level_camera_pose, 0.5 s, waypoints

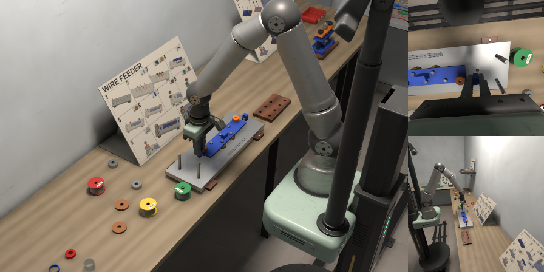R -17 1116 1306, 0 100 0, -57 0 -82, 13. Base. Camera 1201, 0 63 78, 100 0 0
R496779577500600500443500418013 B500500500

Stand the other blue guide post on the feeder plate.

R495785575500600500443500418000
